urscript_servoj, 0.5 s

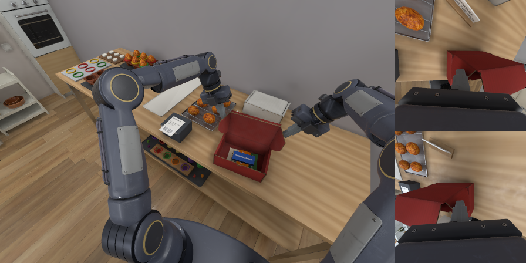R joints -26 37 -34 74 25 74 -8, 549 -129 1054, 2 42 -91, -3 -91 -42, 0. L joints 8 39 25 69 -11 75 12, 559 124 1054, -2 -42 -91, -4 -91 42, 0. Torso joints 515. Base. Camera 46 30 1526, 61 25 -75, 38 -93 0
servoj([-0.4515, 0.6470, -0.5956, 1.2937, 0.4449, 1.2957, -0.1337]) # right
rq_move(255) # right
servoj([0.1423, 0.6772, 0.4313, 1.1993, -0.1842, 1.3166, 0.2086]) # left
rq_move(255) # left
set_torso([0.515])
set_base([0.000, 0.000, 0.0000])

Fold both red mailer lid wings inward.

servoj([-0.5577, 0.5643, -0.6277, 1.5098, 0.4388, 1.1714, -0.1331]) # right
rq_move(254) # right
servoj([0.1601, 0.5781, 0.4414, 1.4330, -0.1590, 1.1805, 0.2383]) # left
rq_move(254) # left
set_torso([0.516])
set_base([0.000, 0.000, 0.0002])
